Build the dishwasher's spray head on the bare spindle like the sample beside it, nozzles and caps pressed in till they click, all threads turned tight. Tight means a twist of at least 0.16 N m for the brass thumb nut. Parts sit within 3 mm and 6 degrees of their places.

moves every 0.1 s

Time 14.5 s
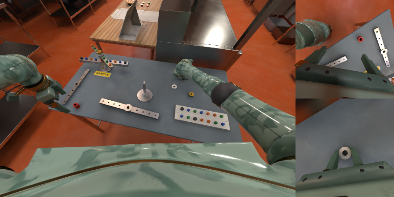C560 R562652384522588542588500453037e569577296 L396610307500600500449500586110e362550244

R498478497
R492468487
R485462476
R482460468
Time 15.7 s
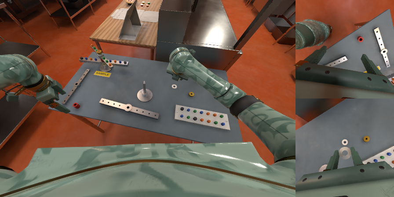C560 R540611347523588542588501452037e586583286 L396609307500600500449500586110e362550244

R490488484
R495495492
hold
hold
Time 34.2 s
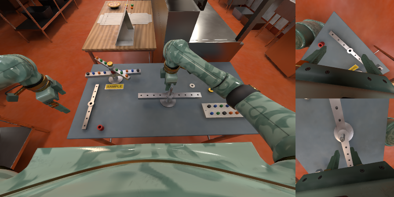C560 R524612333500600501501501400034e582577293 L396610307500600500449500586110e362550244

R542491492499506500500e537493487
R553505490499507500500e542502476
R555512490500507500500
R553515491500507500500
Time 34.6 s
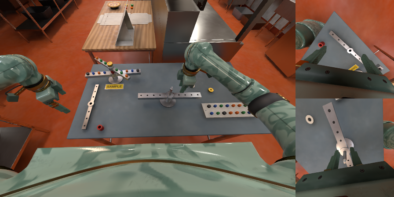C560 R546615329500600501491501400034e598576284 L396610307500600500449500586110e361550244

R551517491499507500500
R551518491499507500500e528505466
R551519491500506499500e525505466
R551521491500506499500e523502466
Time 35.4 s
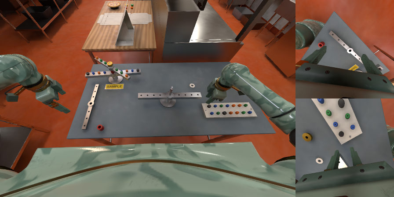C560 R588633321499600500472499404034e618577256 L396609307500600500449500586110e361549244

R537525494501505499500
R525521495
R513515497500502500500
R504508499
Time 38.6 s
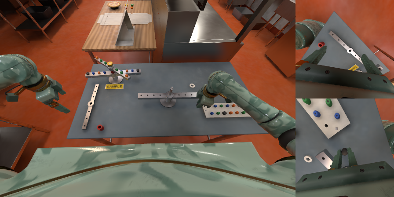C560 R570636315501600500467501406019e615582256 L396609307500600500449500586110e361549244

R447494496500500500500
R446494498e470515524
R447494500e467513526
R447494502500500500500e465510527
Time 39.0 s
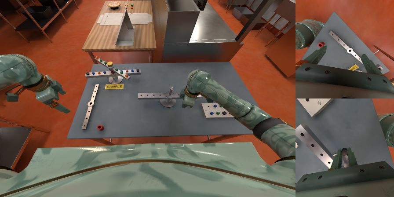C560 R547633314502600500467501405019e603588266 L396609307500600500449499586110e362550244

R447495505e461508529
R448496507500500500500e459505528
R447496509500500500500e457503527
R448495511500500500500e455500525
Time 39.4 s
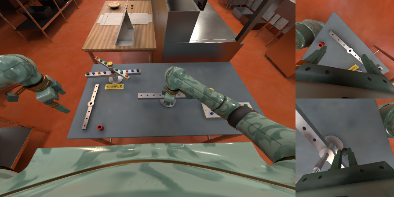C560 R524632318503600500467501405019e586590278 L396609307500600500449499586110e362550244

R448496513500500499500e452499522
R450496515e451497519
R450496517e450494516
R451497519e450491513
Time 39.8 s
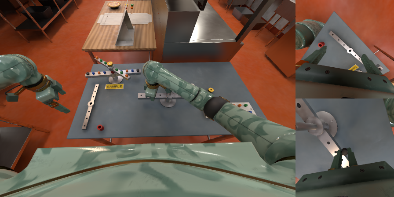C560 R502630325505600499467501405019e564588288 L396609307500600500449499586110e362550244

R454497519e451488510
R460498518501500500500e456487508
R472498514
R483499510
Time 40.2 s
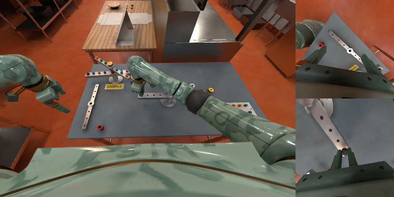C560 R487629332506600500467502405019e546583291 L396609307500600500449500586110e362550244

R493499505
hold
R500500500
hold
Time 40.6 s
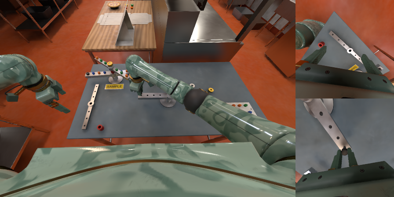C560 R486629333505600500467502405019e543582292 L396609307500600500449499586110e362549244

hold
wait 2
R502502499
R503504499
R502508499
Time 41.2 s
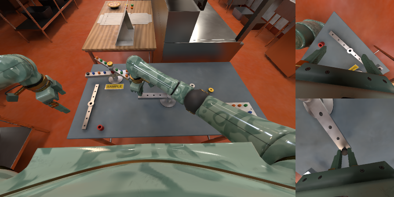C560 R487630333505600500467502405019e544582292 L396609307500600500449500586110e362549244

R501512500
R500514500
R500514499
R501514499
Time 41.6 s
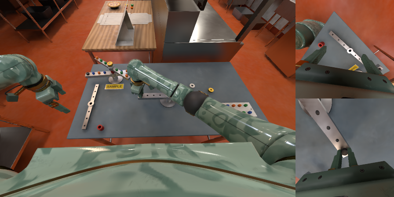C560 R487636333505600500467502406019e543583290 L396609307500600500449500586110e362549244

R501513499
R501512499
hold
hold
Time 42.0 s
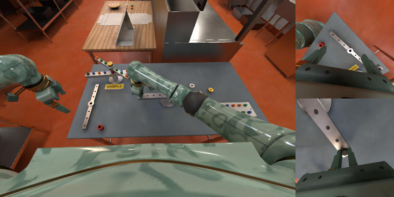C559 R486637333505600501468503405018e543584291 L396609307500600501449499586110e361550244

hold
R502504499499500502500
R502499499499500503500
R502495499499500503500
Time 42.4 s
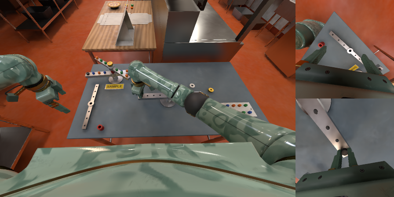C560 R487636333502600501468501405018e545584290 L396609307500600500449500586110e362550244

R501493499499500503516
R501494500
hold
hold
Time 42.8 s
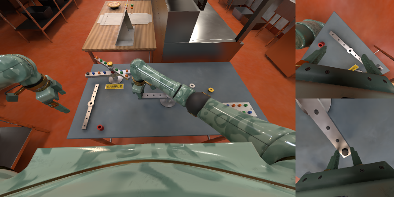C560 R487634333500600500468500405034e546584290 L396609307500600500449499586110e361549244

hold
hold
hold
hold
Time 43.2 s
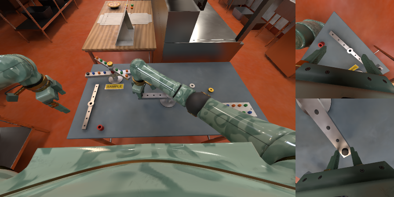C560 R487634333500600500468500405034e546584290 L396609307500600500449499586110e362549244

hold
hold
R500490499
R503480497500500500496
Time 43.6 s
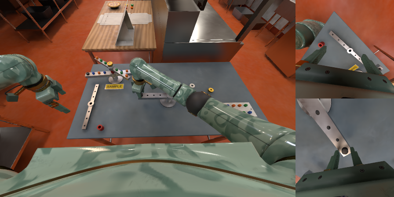C560 R487631333500600500468500405034e546584290 L396609307500600500449500586110e362549244

R517479489
R532484480
R543492475
R547500473
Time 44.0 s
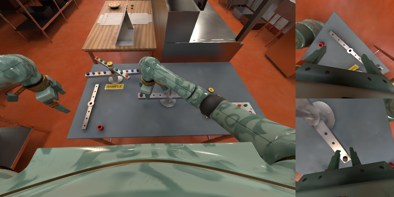C560 R501626324499600501468500405030e560587289 L396609307500600500449500586110e361549244

R548505474e550510483
R550507476e549508479
R551507478e548505476
R552508479e547503473
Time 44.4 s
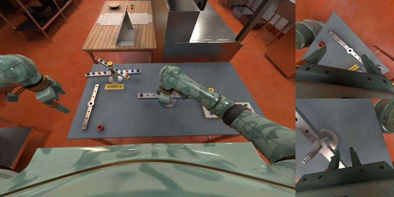C560 R522629315499600500468500405030e581590280 L396610307500600500449500586110e362550244

R552509482e545501471
R553509484500500499500e544498468
R553509486e541495466
R553509488e538492466
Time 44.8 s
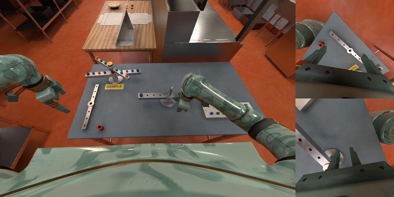C560 R544633308500600500467500405030e600590266 L396609307500600500449500586110e361550244

R553509491e535489467
R554509494e533486468
R554510496e530483470
R553510497e526481473
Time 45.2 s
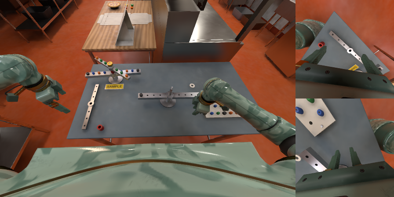C560 R567637305499600500467500406030e614584252 L396609307500600500449500586110e361550244

R554509499e523480476
R553509501
R550509503
R545508504
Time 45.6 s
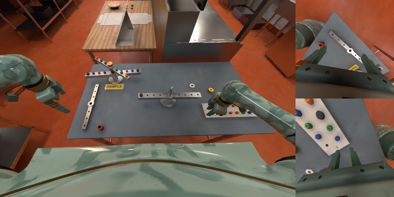C560 R589641306499600500467500406030e623575243 L396609307500600500449500586110e361550244

R533506503
R521504502
R510502501500500499500
hold
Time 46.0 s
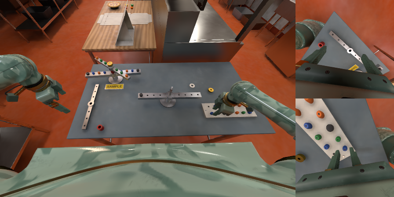C560 R598643307500600500467500406030e625572241 L396609307500600500449499586110e361549244

hold
R499499500
hold
hold
hold
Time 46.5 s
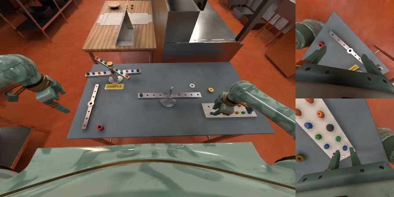C560 R597643307500600500467500406030e625572242 L396609307500600500449499586110e361550244

R500507500
R500514500
R499515499
R499513499e493511498
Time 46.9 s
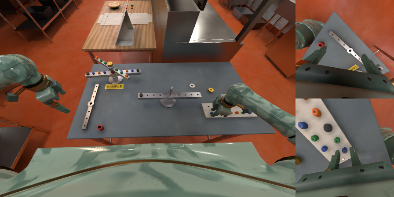C560 R597648307500600500467500406030e624575241 L396609307500600500449500586110e361550244

R500508500
hold
hold
R500500500500500500470
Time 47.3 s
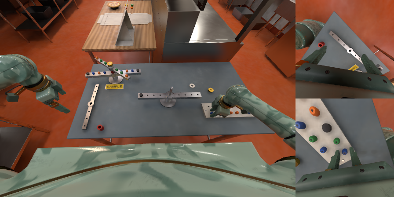C560 R597649307500600500467500406029e622577241 L396610307500600500449500586110e362550244

hold
hold
hold
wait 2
R500489499
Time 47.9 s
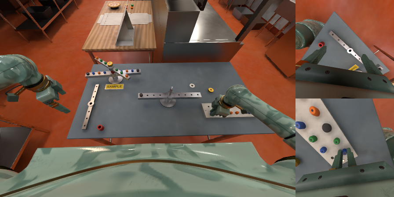C560 R597649307500600500467500406015e622577241 L396610307500600500449500586110e362550244

R497479500
R481475501
R463476503
R452481505500500499500
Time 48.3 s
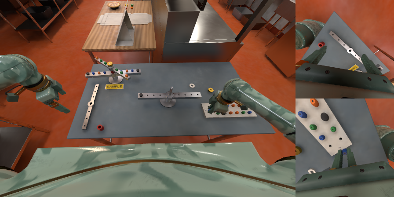C560 R587639308501600500467500406015e623575244 L396609307500600500449499586110e361550244

R448486506
R447489507
R447490507e472521529
R447492508500500500500
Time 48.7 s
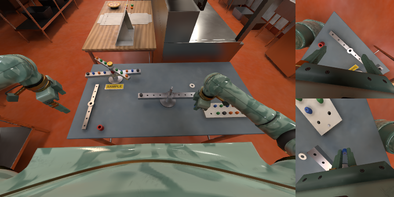C560 R564634311501600500467500405015e614583256 L396609307500600500449499586110e361550244

R447493510
R447493512
R447493513500500500500
R447494513e458507532
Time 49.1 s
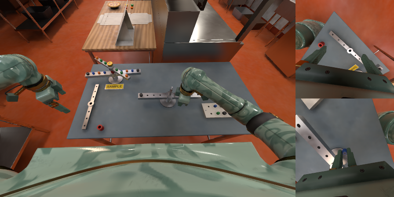C560 R541631317503600500468501405015e599588271 L396609307500600500449499586110e361550244

R448494514500500499500e456505529
R449495515e455502527
R450496517e454499525
R450496518e452497522
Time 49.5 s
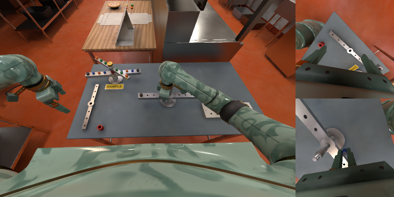C560 R519629324504600499468501405015e579588283 L396609307500600500449500586110e362550244

R450496518501501500500e451495518
R453497518e451493515
R458499517501500500500e455492511
R469501513e466494506
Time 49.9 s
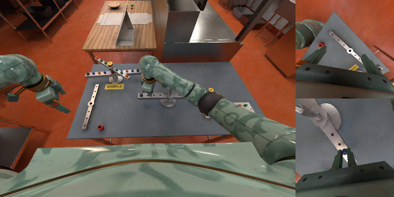C560 R500628331505600500467501406015e558585291 L396610307500600500449499586110e362550244

R482502508
R493502504
hold
hold
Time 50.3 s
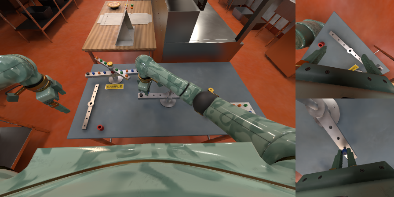C560 R496629333505600500467502406015e553584291 L396610307500600500449500586110e362550244

hold
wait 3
R500502500
R500505500
R500509499
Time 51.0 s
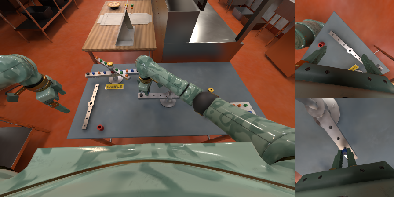C560 R497630333505600500467502406015e553585291 L396610307500600500449500586110e362550244

R500512499
R500513500
R501513500
R501514499
